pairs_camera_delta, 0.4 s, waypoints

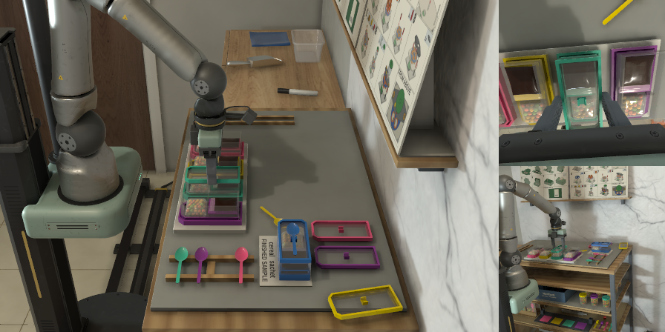R -84 12 1334, 1 85 53, 0 53 -85, 58. Base. Camera 799, 0 -85 -53

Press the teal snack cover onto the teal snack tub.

position x=+0 y=-3 z=-2 rotation rx=+0.3 ry=+0.0 rz=+0.0 grip=-12 | base forward=+0 left=+0 turn_left=+0.0
